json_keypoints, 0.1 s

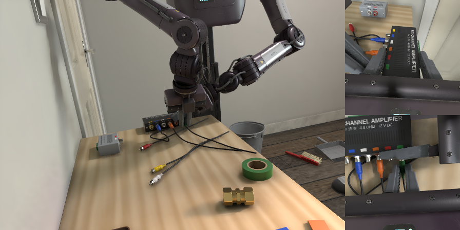R 395 -222 26, -41 1 -91, 0 100 1, 9. L 330 -241 36, 1 -93 -36, -100 -1 -2, 60. Camera 1154 -406 317, -93 18 -32, 23 97 -11
{"right": {"points": [444.3, -223.3, 136.0, 395.3, -237.1, 26.4, 395.3, -207.7, 26.6]}, "left": {"points": [328.4, -129.2, 79.4, 289.9, -241.2, 35.2, 369.4, -240.7, 36.5]}}

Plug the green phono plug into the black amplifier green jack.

{"right": {"points": [434.4, -224.1, 133.1, 382.9, -233.2, 24.6, 383.0, -212.9, 24.8]}, "left": {"points": [329.1, -127.8, 64.6, 296.5, -238.5, 16.7, 365.8, -237.2, 16.8]}}
